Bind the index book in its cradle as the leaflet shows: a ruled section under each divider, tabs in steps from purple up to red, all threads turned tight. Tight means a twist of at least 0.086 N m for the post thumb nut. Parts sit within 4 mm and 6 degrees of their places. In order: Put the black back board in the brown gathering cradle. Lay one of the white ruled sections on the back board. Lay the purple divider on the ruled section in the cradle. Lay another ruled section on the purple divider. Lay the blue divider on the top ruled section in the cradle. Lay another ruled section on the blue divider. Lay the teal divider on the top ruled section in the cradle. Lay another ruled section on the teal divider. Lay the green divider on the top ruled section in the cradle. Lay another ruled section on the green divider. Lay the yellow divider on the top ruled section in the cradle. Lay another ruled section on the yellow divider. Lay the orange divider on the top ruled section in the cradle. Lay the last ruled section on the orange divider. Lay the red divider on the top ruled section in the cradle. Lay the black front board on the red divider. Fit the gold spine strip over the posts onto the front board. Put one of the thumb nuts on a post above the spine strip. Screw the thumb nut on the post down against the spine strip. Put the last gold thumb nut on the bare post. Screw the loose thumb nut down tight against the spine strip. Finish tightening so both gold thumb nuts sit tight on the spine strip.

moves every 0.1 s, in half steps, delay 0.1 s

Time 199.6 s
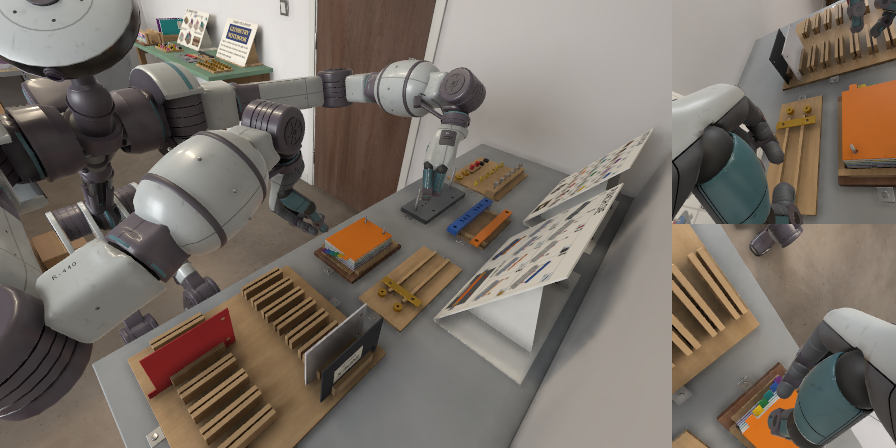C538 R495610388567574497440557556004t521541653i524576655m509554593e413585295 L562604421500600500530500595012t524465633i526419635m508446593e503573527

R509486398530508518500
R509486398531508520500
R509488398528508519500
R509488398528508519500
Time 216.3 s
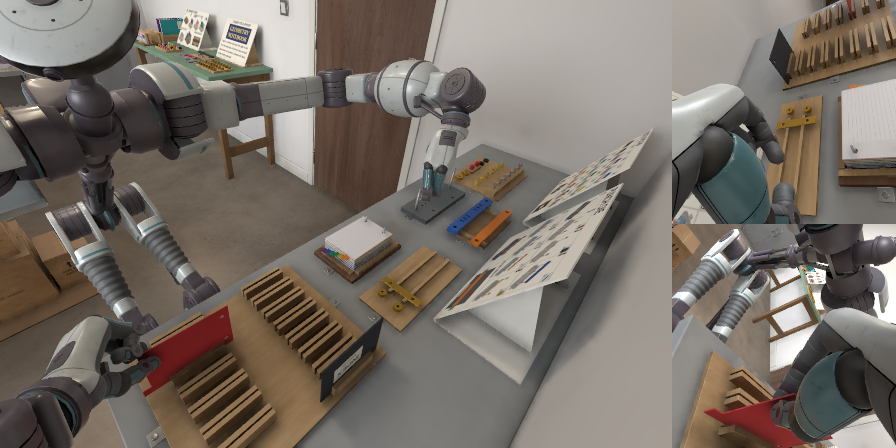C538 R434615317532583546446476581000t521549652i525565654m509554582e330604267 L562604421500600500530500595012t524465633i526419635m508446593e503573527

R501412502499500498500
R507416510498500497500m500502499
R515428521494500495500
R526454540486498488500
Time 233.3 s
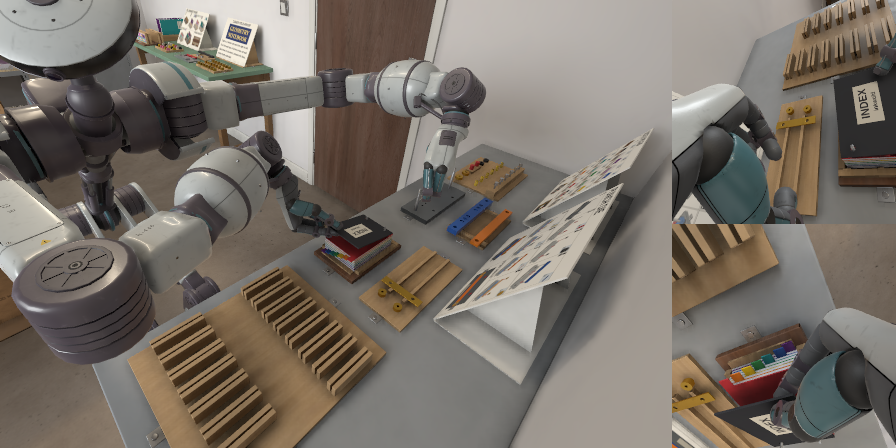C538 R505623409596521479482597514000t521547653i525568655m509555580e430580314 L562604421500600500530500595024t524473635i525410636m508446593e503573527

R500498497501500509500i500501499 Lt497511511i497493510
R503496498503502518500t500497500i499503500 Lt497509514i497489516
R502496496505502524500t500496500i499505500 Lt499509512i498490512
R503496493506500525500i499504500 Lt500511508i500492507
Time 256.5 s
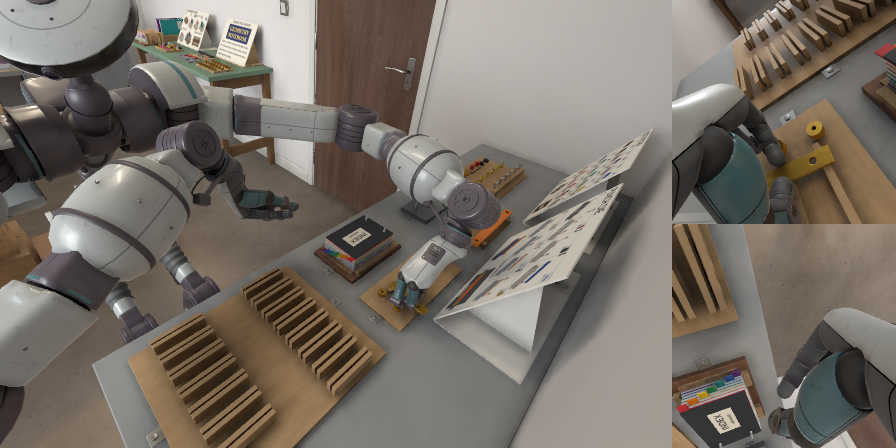C538 R477607404593532520463583541004t521541653i524576654m509554593e400593286 L549643368499600499572501570004t524459632i527424634m509445581e519587481

L503514505
L502508503
L502500503
L501492504
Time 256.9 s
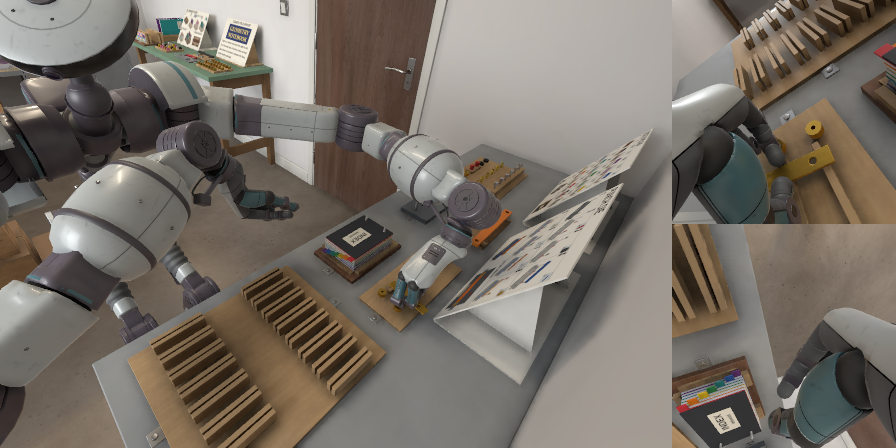C538 R478608404593532520462583541004t521541653i524576654m509554593e400593286 L550643369499600500572501570004t525459633i527424634m509444579e519587481

L498484504
L495480503
L490482507
L488486511503498500500
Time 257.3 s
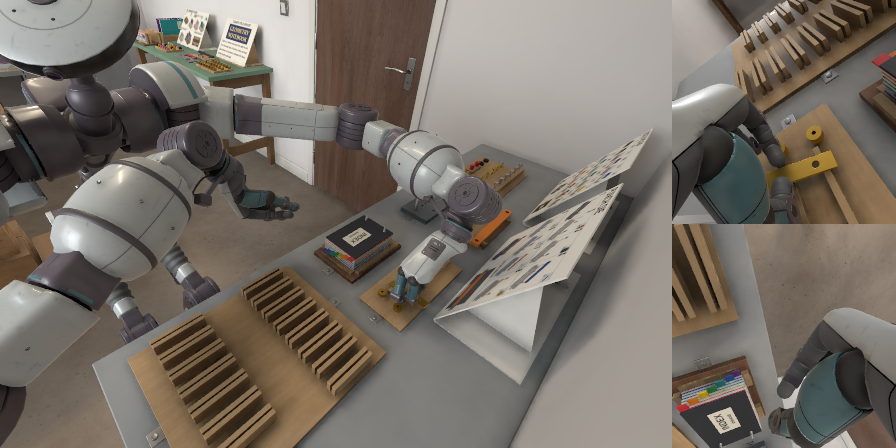C538 R478607404593532520462583541004t521541653i524576654m509554593e400593286 L549639370500600500572500570004t525459633i527424635m509444579e519586482

L488490514e499488516
L486492512t500495499i500506498m500500499
L490494510
hold
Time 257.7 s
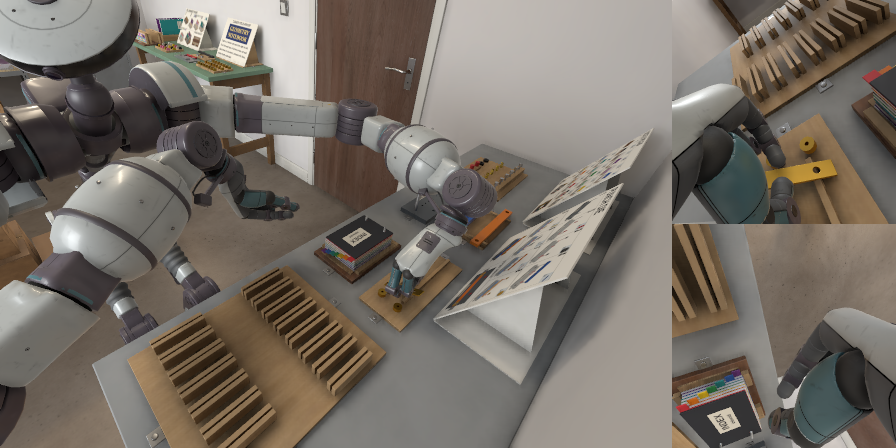C538 R478607404593532520462583541004t521541653i524576654m509554593e400593286 L546637372500600501571499570004t524460633i527425635m509444579e518584486

L498500501
hold
L500500500
hold
L500502500
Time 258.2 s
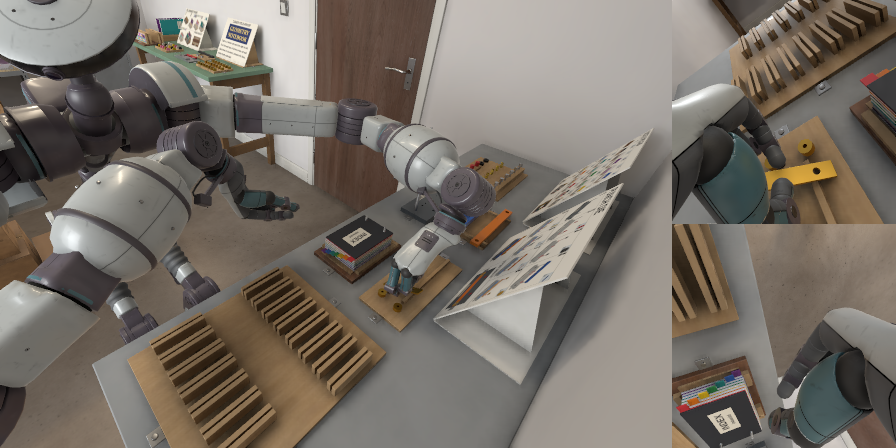C538 R478608404593532520462583541004t521541653i524576654m509554593e400593286 L546637373500600501571499570004t524460634i527425635m509444578e518584486

L500504500500498500500
L500508500
L501512502500496500500
L500516500500496500500
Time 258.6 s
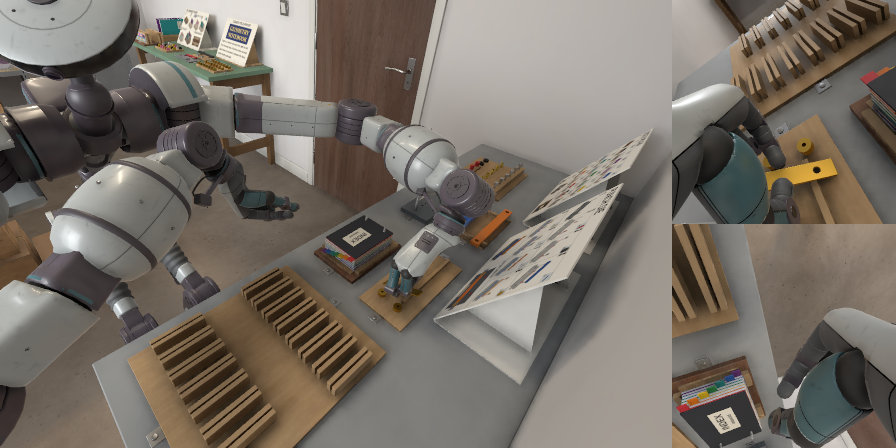C538 R478608404593532520462583541004t521541653i524576654m509554593e400593286 L546639373500600501570499571004t524460634i527425635m509444578e518585487

L500518500500496500500
L500516500500496500500
L500510500
L500506500500498500500t500497499i500502499
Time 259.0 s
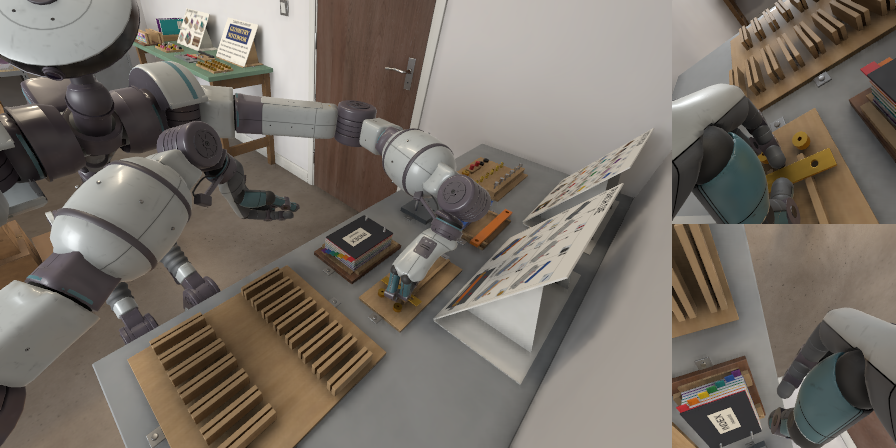C538 R478608404593532520462583541004t521541653i524576654m509554593e400593286 L546642373500600501568499573004t524460634i527425635m509444578e518586487

Lt501500500i500500501
Lt500501500i500499500
hold
Lt500502500i500498499
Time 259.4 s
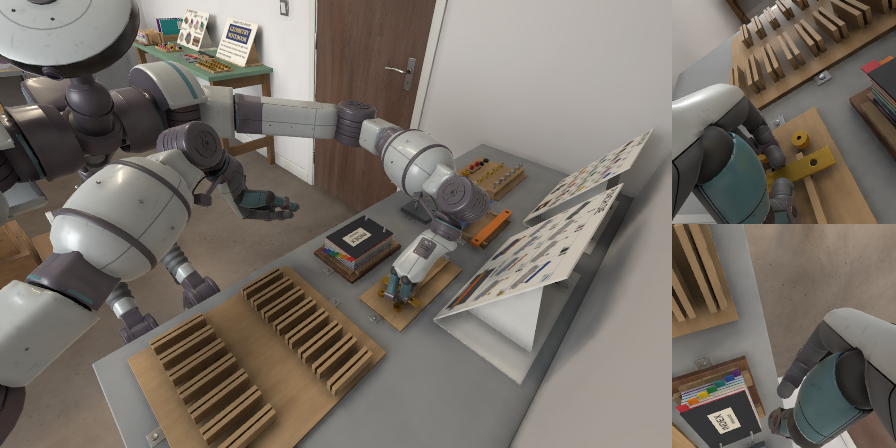C538 R478608404593532520462583541004t521541653i524576654m509554593e400593286 L546642373500600502568499574005t524460634i527425636m509444578e518586488

Lt500504500i499495500m500501506
Lt500507500i499492500m500500507
Lt500508500i499492500m500499509
Lm500500508
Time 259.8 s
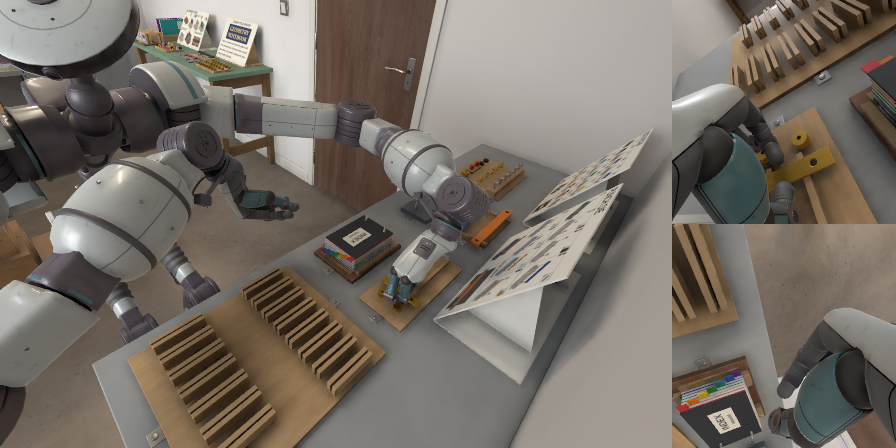C538 R478608404593532520462583541004t521541653i524576654m509554593e400593286 L546642373500600501568499574015t524466634i526417635m509445585e518586488

Lm500501506
Lm500501505
hold
L500496500
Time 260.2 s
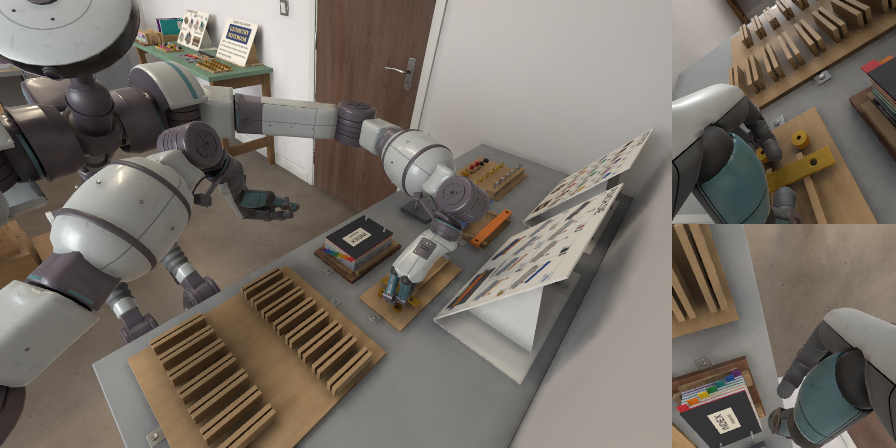C538 R478608404593532520462583541004t521541653i524576654m509554593e400593286 L546642373500600501568499574019t524469634i525415635m509446592e518586488

L500490500
L500480500
L500468500e501482502
L500460500
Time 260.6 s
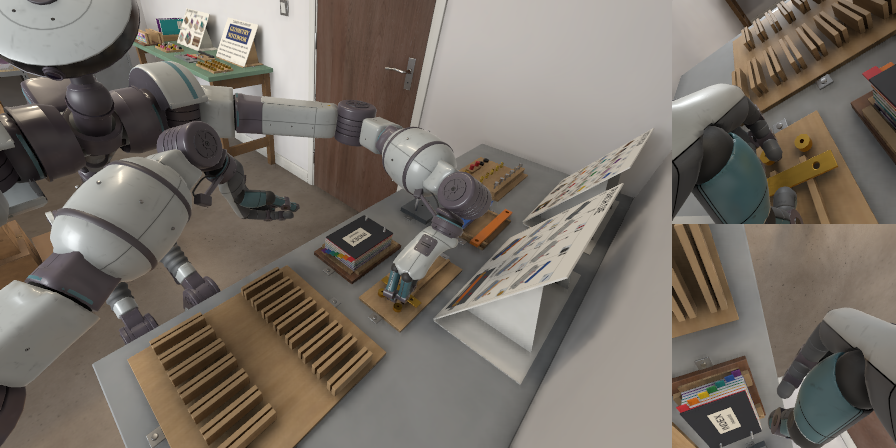C538 R478608404593532520462583541004t521541653i524576654m509554593e400593286 L546638373500600501568499574019t524469634i525415635m509446593e518585488

L500458500
L500464500
L500474500
L500488500
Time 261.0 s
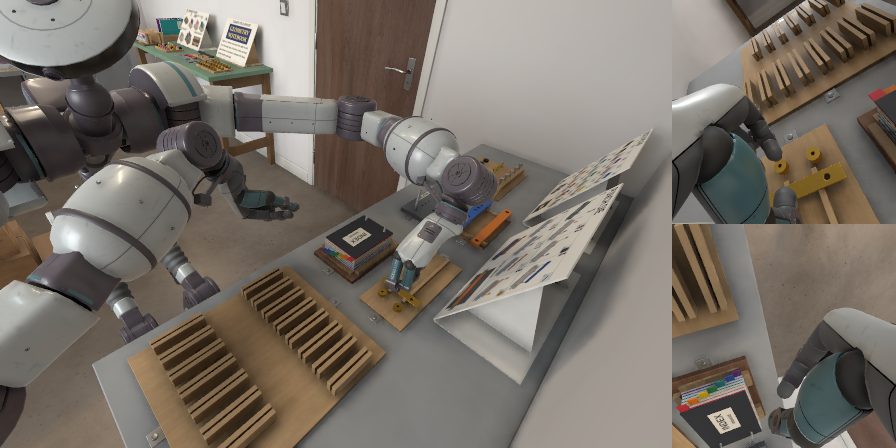C538 R478608404593532520462583541004t521541653i524576654m509554593e400593286 L546630373500600501568499574019t524469634i525415635m509446593e518582488

L500496500
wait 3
Lt501503504i499495506
Lt501514515i497482517
Lt501530519i496466518
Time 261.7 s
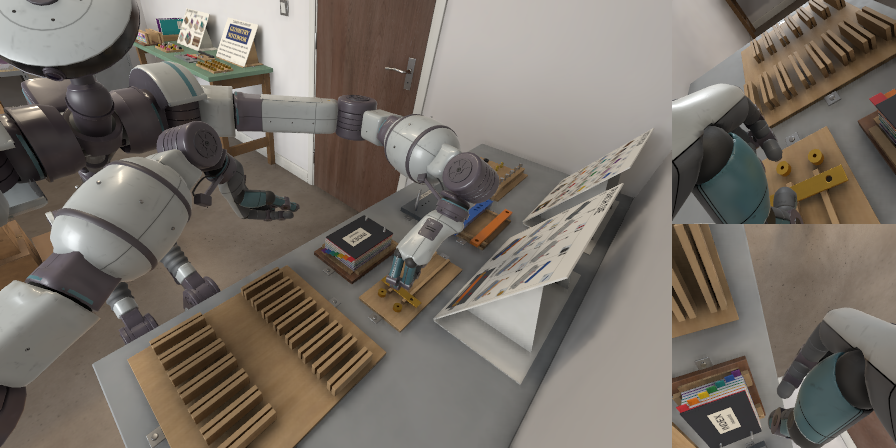C538 R478608404593532520462583541004t521541653i524576654m509554593e400593286 L546630373500600501568499574020t524470634i525414637m509446593e518582488

Lt500537514i498467511
Lt497530504i500475501
hold
Lt497506498i500496499
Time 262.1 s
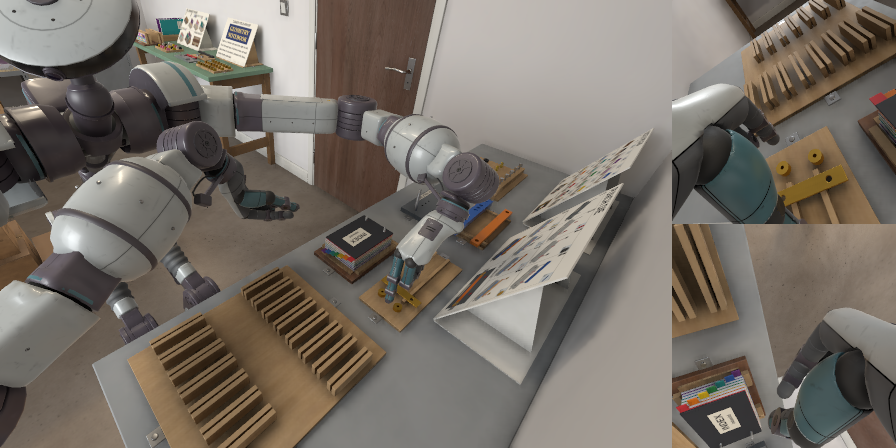C538 R478608404593532520462583541004t521541653i524576654m509554593e400593286 L546630373500600501568499574080t524510653i522373653m509446593e518582488

hold
hold
L500498500500494500500t500497501i500501500
L500498500500488500500t500496501i500501500
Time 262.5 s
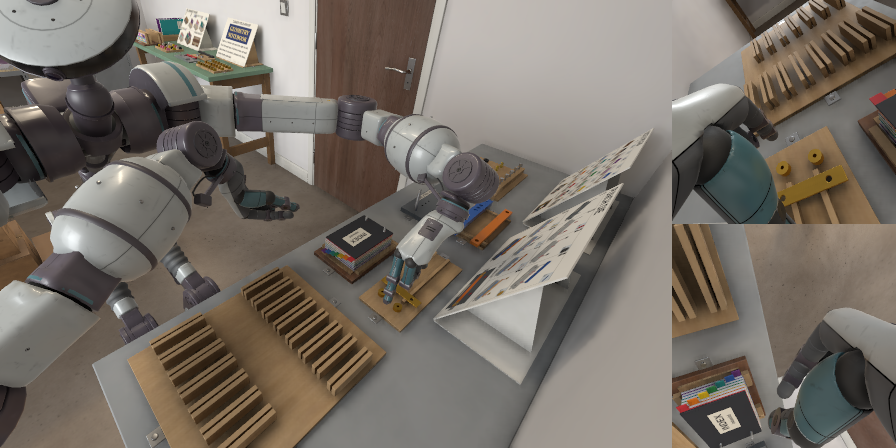C538 R478608404593532520462583541004t521541653i524576654m509554593e400593286 L546630373500600501567499574085t522513652i522371653m509446593e518582488

L500494500499480498500i500504501
L500492503497472500500i500502501e495488531
L500492503497468500500
L500492503498466501500
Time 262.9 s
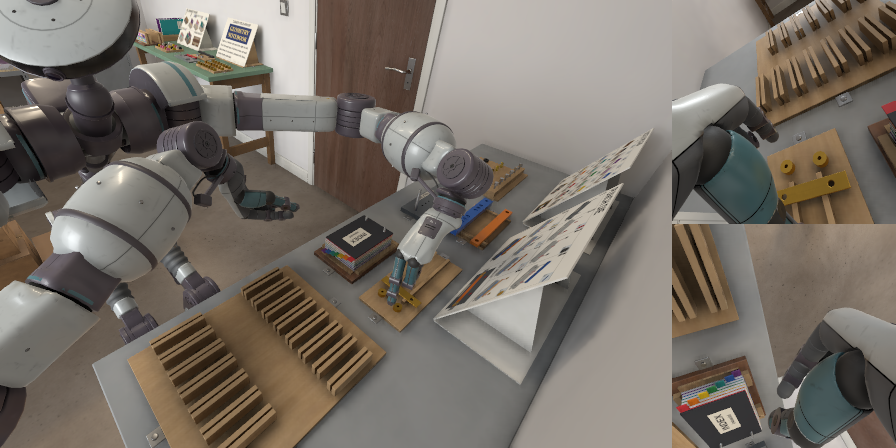C538 R478608404593532520462583541004t521541653i524576654m509554593e400593286 L546629373500600501556499583079t522509653i522374654m509446593e517581492

L500492503498466501500t500501500
L500492500499466498500
L500492500499466498500
L498490501497466500500
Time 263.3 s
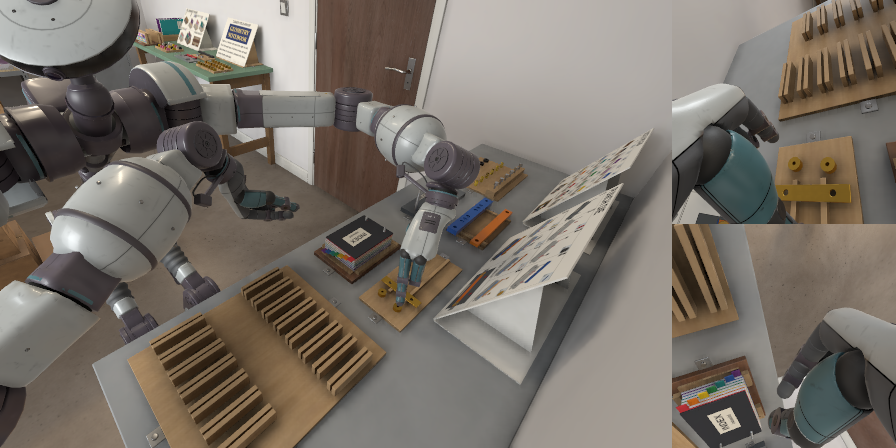C538 R478608404593532520462583541004t521541653i524576654m509554593e400593286 L546627373500600501533499594080t522510653i522374654m509446593e515579499

L500490503497464500500e490486531
L500492503499464498500e491482529
L501490502499466498500
L501490502497466500500
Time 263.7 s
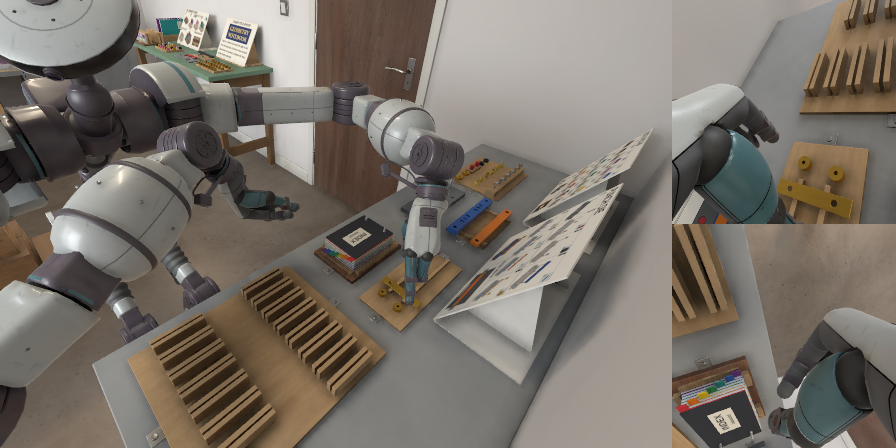C538 R478608404593532520462583541004t521541653i524576654m509554593e400593286 L546625374500600500503500600080t522510653i522374654m509446593e513576506

L500494503497466500500
L500498503499466498500
L498500501499466498500
L500502500499466498500
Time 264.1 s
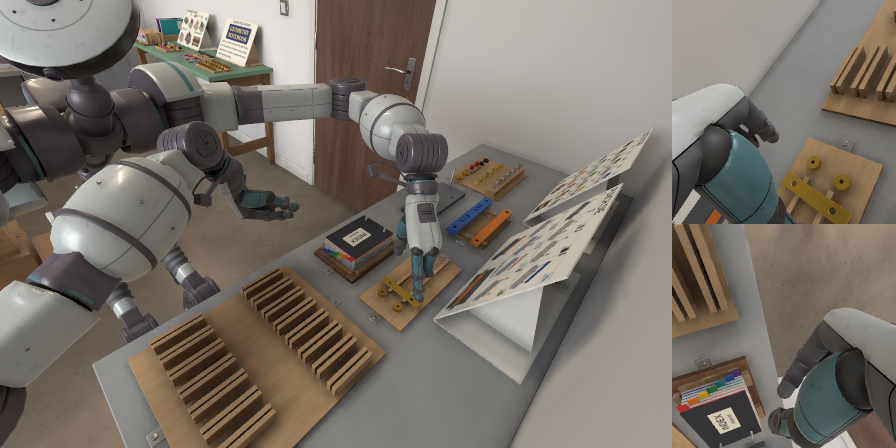C538 R478608404593532520462583541004t521541653i524576654m509554593e400593286 L546624374500600499477501597080t522510653i522374654m509446593e512575510

L500504500499466498500e498490504
L498504501500466500500
L500504503500464500500
L500506503499464498500
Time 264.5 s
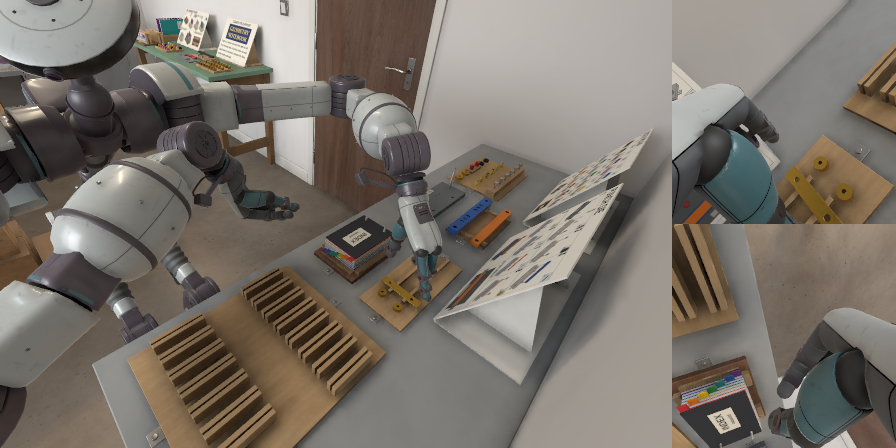C538 R478608404593532520462583541004t521541653i524576654m509554593e400593286 L546625374500600499453501588080t522510653i522374654m509446593e511574511

L500506500499468498500
L500504500500470500500
L500504500500478500500
L498502501500486497500
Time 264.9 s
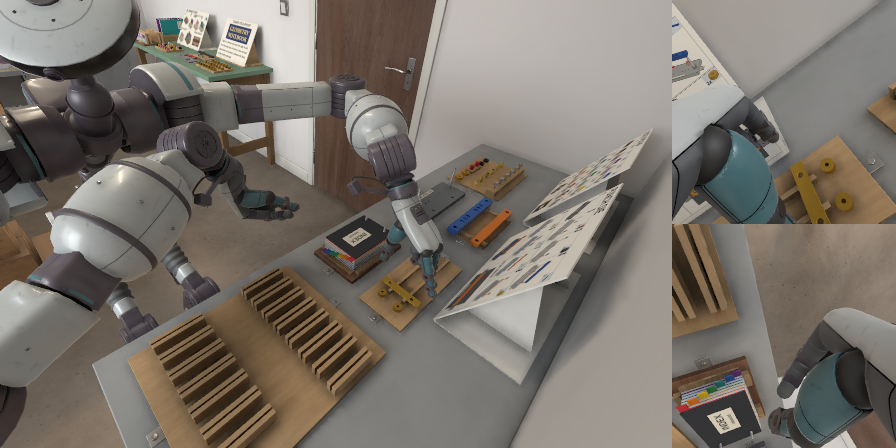C538 R478608404593532520462583541004t521541653i524576654m509554593e400593286 L546626374501600498435502576080t522510653i522374654m509446593e512574510

L498502501502492499500
hold
L500500500500500500500
hold
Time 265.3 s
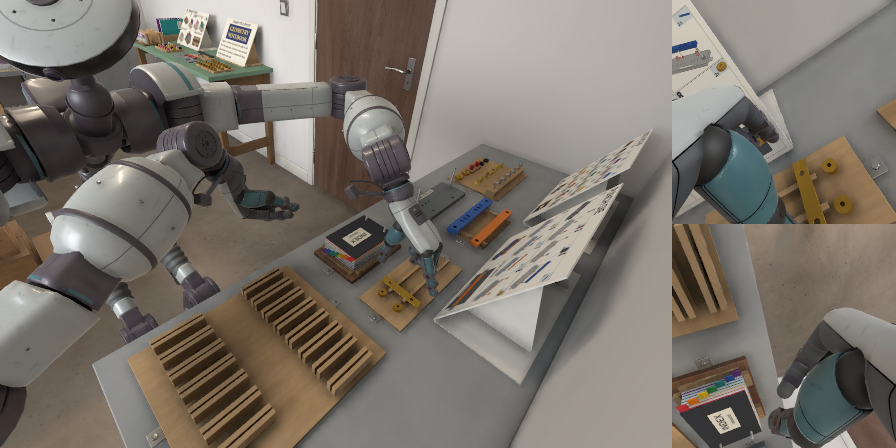C538 R478608404593532520462583541004t521541653i524576654m509554593e400593286 L546626375501600499429502571080t522510653i522374654m509446593e512574509

L500500500
L500506500500502500500
L499516498e500498500
L500526500500504500500
L502532499500506500500
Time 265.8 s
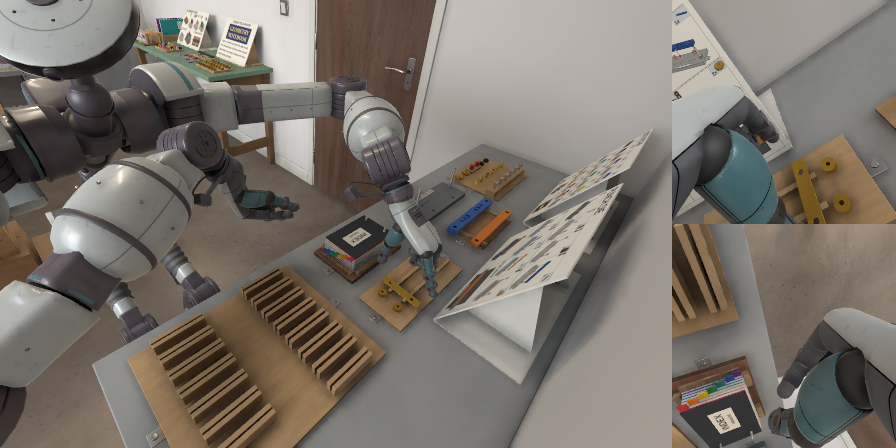C538 R478608404593532520462583541004t521541653i524576654m509554593e400593286 L545628375501600499430502571080t522510653i522374654m509446593e512574509

L500536500500506500500
L499534498
L500530500
L500524500
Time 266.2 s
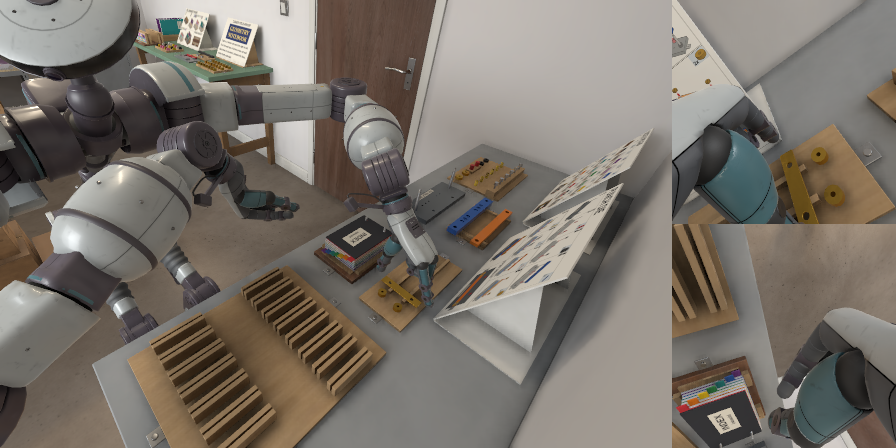C538 R478608404593532520462583541004t521541653i524576654m509554593e400593286 L545636374501600499433502574080t522510653i522374654m509446593e512577509

L500518500
L500510500
L500506500
hold
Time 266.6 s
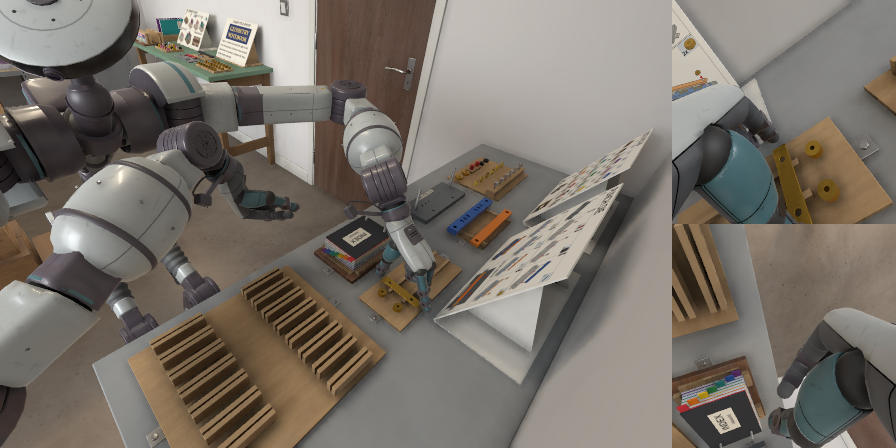C538 R478608404593532520462583541004t521541653i524576654m509554593e400593286 L545639374501600499433502574080t522510653i522374654m509446593e512578509

hold
Lt500496500i500502500
Lt500493501i500505501
Li500505500
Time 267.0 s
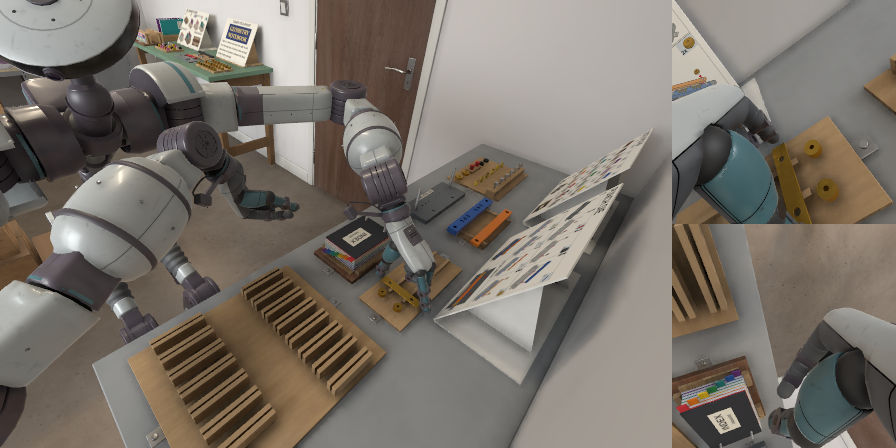C538 R478608404593532520462583541004t521541653i524576654m509554593e400593286 L545639374501600499433502574075t522507653i522377654m509446593e512578509

Lt500494500i500506500
Li500505500
Lt500501500i500501500
Lt500497501i500505501m500500499
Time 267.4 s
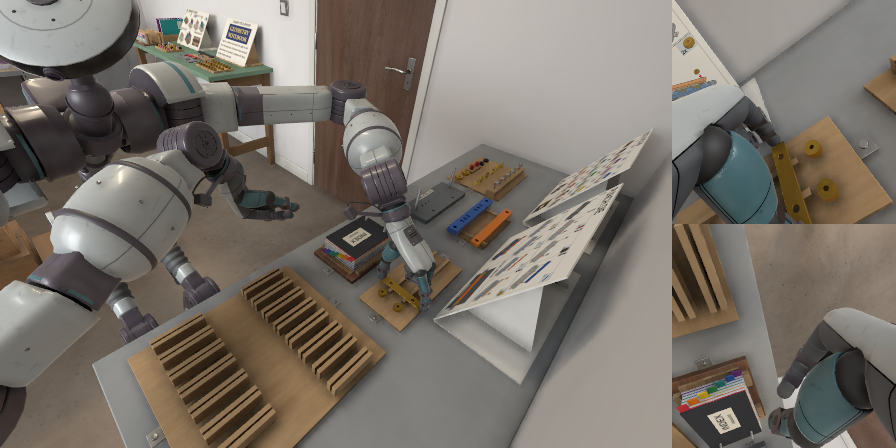C538 R478608404593532520462583541004t521541653i524576654m509554593e400593286 L545639374501600499433502574070t522504653i522381654m509446593e512578509

Lt500491502i500510502m500501496
Lt500487502i500512502
Lm500500496
Lt500488501i501512501m500500496
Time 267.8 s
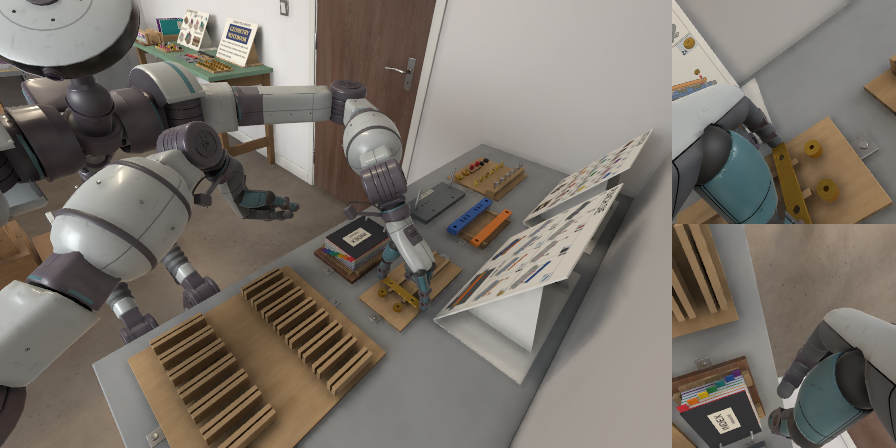C538 R478608404593532520462583541004t521541653i524576654m509554593e400593286 L545639374501600498433502574068t522503654i521383655m509446589e512578509

Lm500500496
Lm500500496
L500500500m500500496
L501494502
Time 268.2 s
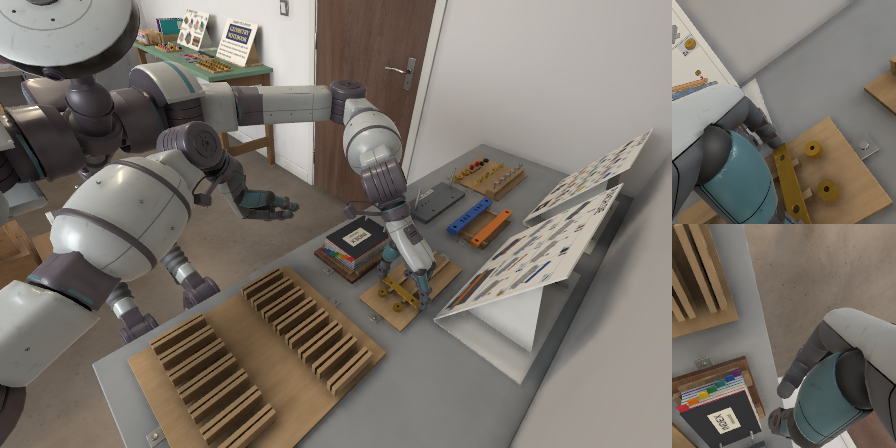C538 R478607404593532520462583541004t521541653i524576654m509554593e400593286 L545638374502600498433502574062t522499654i522388655m509446584e512578509

L500486503t500490501i500509501m500500496
L499466506t500493500i500506500e497482507
L496450512m500499497
L493444525t500509498i499492498m500500512
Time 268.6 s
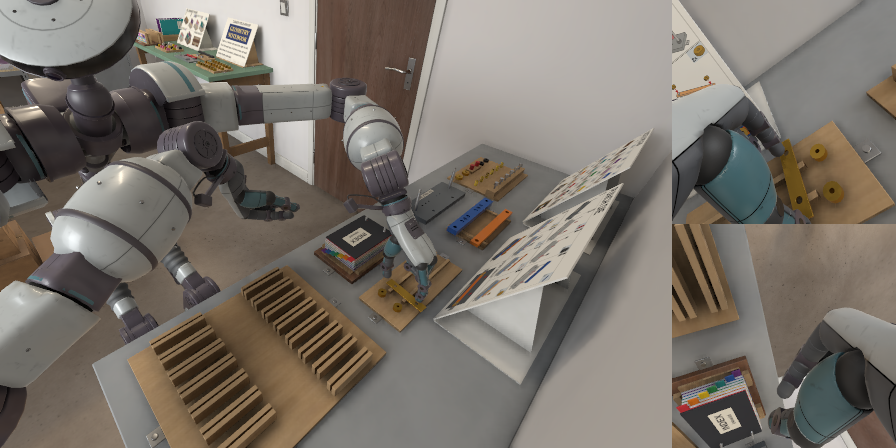C538 R478608404593532520462583541004t521541653i524576654m509554593e400593286 L545632376501600498433502574045t522487655i522398656m509446580e511575511

L490448541t500507499i499494499m500500513
L491460543t499503499i499498499
L496480525t500496500i500504500
Li500504500
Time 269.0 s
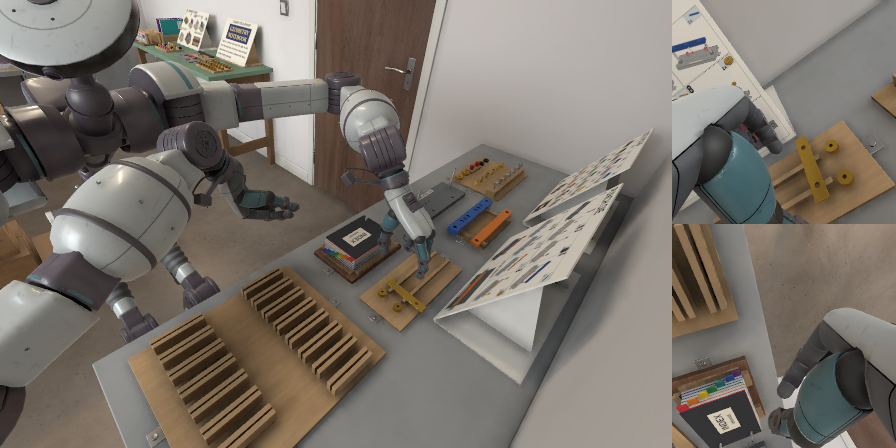C538 R478607404593532520462583541004t521541653i524576654m509554593e400593286 L543624383502600498433502574052t521492654i521394655m509446593e508573518

Lt500496500i500505500
Lt500497500
Lt500497500i500505500
Lt500497500i500505500
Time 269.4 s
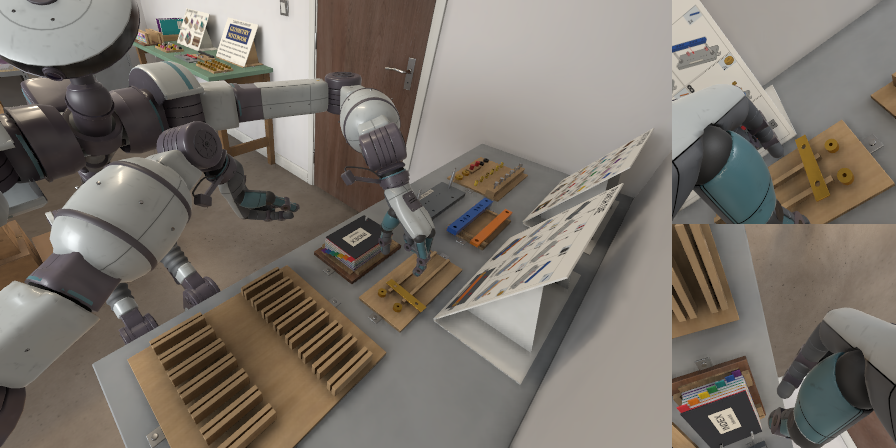C538 R478608404593532520462583541004t521541653i524576654m509554593e400593286 L543624383501600499433502574046t521489654i521399655m509446593e508573518

Lt500496500i500505500
Lt500496500i500505500
Lt500499500i500496500
L501498494t500504500i500491500
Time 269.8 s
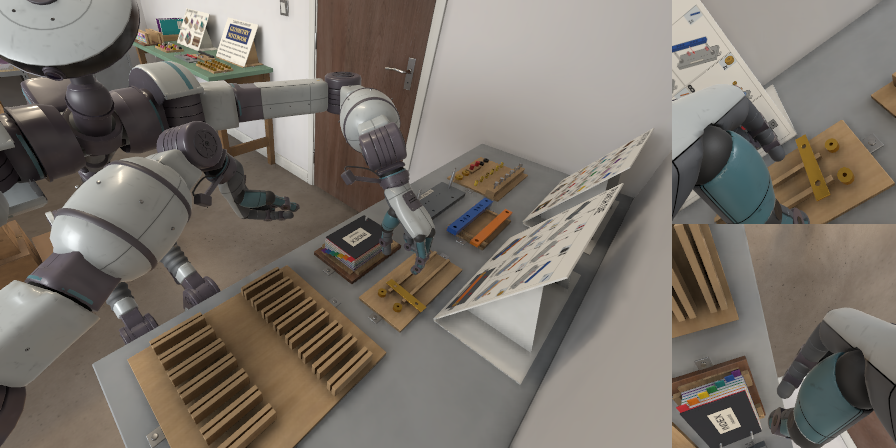C538 R478608404593532520462583541004t521541653i524576654m509554593e400593286 L543624383501600499433502574039t521485654i521404655m509446593e508573518

L502498489t500508500i500487500
L503498480t500511500i500488500
L506500474t500511500i500489500
L506504471t500512500i500489500
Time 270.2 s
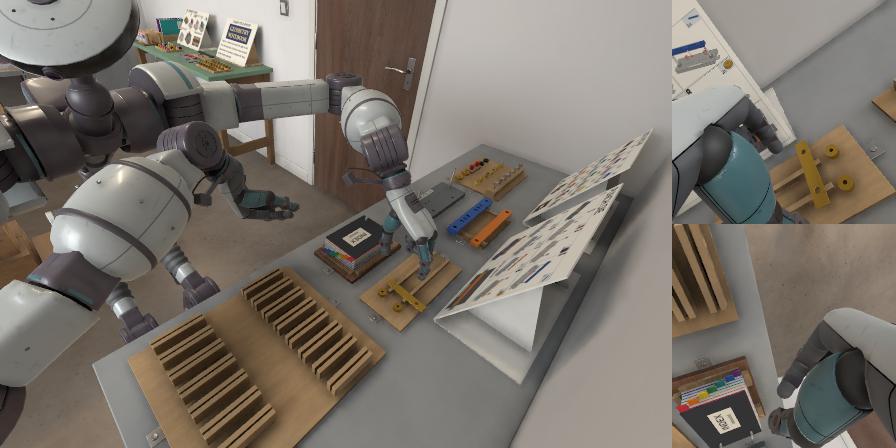C538 R478608404593532520462583541004t521541653i524576654m509554593e400593286 L544623380501600499433502574055t521494654i521390655m509446593e509573516

L506510474t500511500i500489500
L503512480t500511499i500491499
L502510489i500494499
L502506496
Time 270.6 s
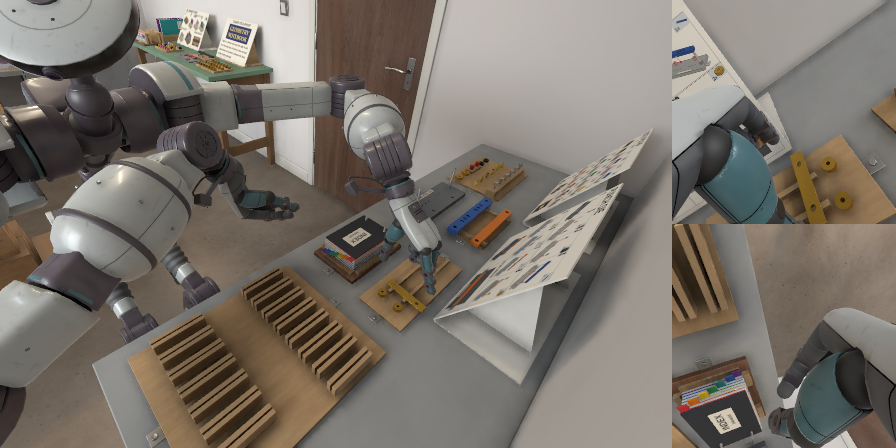C538 R478608404593532520462583541004t521541653i524576654m509554593e400593286 L545626375501600499433502574076t521508653i521378655m509446593e512574510

hold
hold
hold
L504500495500502500500
L509500489500504500500
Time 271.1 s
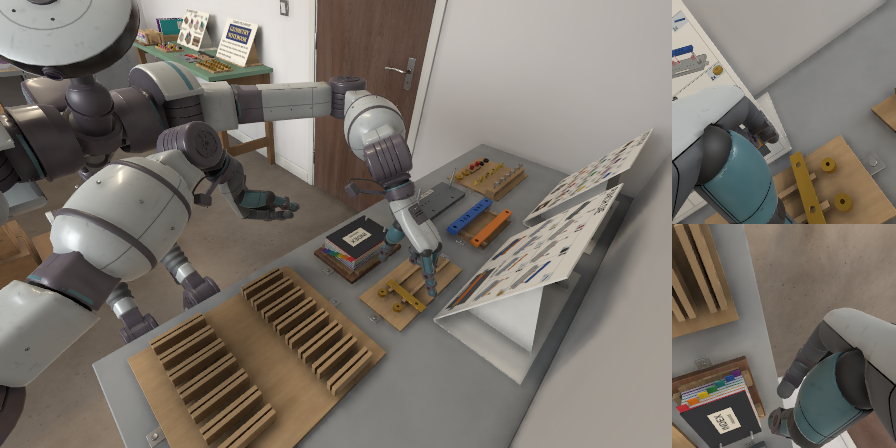C538 R478608404593532520462583541004t521541653i524576654m509554593e400593286 L546626374501600499433502574079t521510653i521374654m509446593e512574509

L511502488500506500500
L509502489500506500500
L507500493
hold
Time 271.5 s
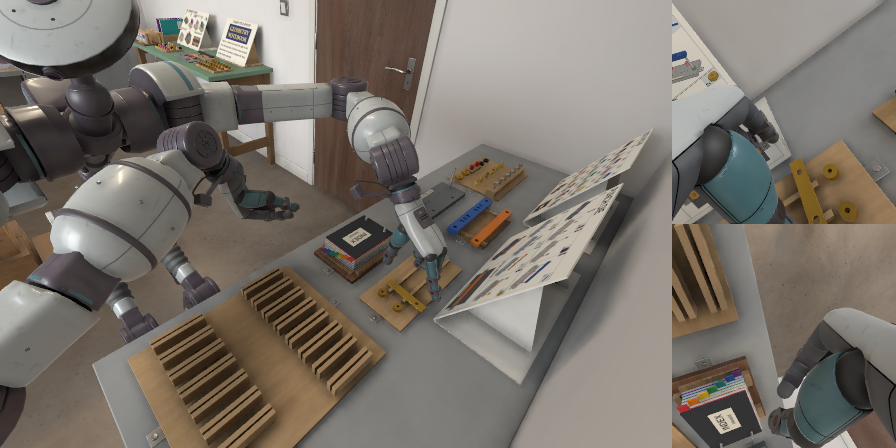C538 R478608404593532520462583541004t521541653i524576654m509554593e400593286 L548626372501600499436502577079t521510653i521374654m509446593e513575507

hold
hold
L500506500
L500514500
L498524501
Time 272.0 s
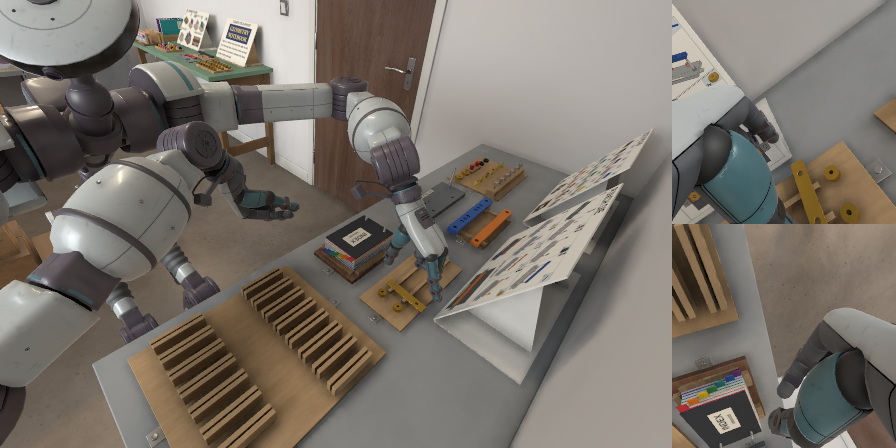C538 R478608404593532520462583541004t521541653i524576654m509554593e400593286 L548627372501600499436502577079t521510653i521374654m509446593e513575507

L498532501e500504500
L501534502
L500532500
L500528500
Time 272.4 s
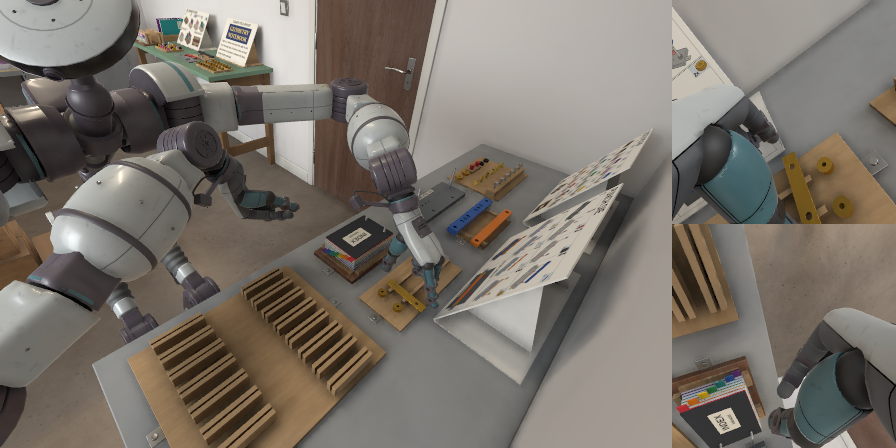C538 R478608404593532520462583541004t521541653i524576654m509554593e400593286 L548633372501600499436502577079t521510653i521374654m509446593e513576507

L500524500
L500516500
L500510500
hold
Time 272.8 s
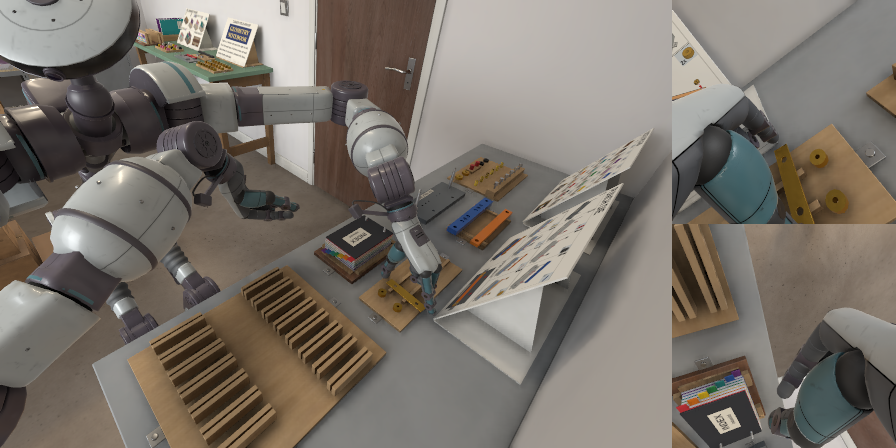C538 R478608404593532520462583541004t521541653i524576654m509554593e400593286 L548638372501600499436502577079t521510653i521374654m509446593e513578507

hold
Lt500496501i500502501
Lt500493501i500505501
hold
Lt500496500i500505500
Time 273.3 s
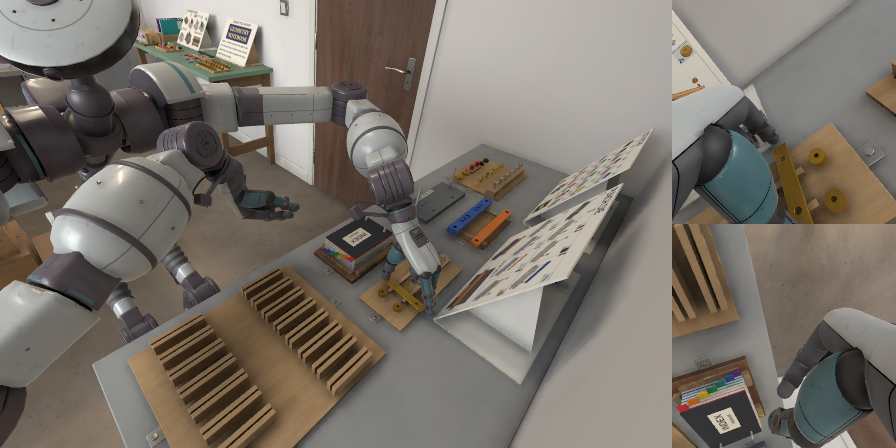C538 R478608404593532520462583541004t521541653i524576654m509554593e400593286 L548638372501600499436502577072t522505654i521378655m509446593e513578507

Lt500497500
Li500503500
Lt499500500i500501500
Lt500495501i500505501m500500498
Lm500500496
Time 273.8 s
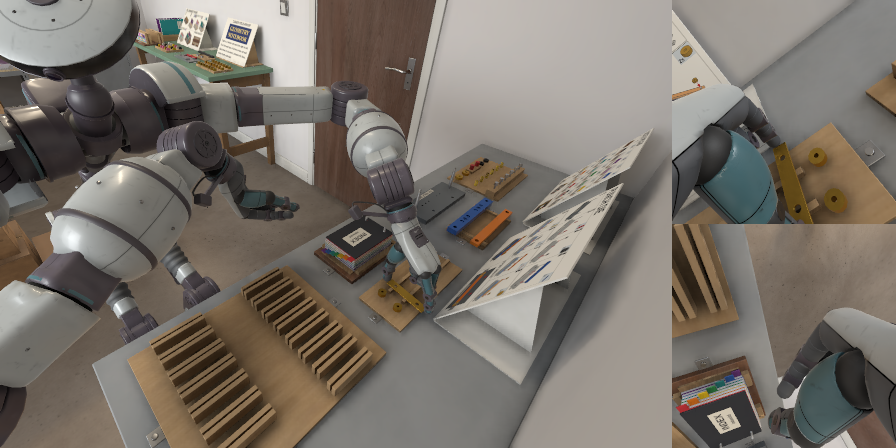C538 R478608404593532520462583541004t521541653i524576654m509554593e400593286 L548638372501600499436502577069t521503654i521381655m509446593e513578507

Li500505501
L500502500m500500496
Lm500500497
Lm500500497
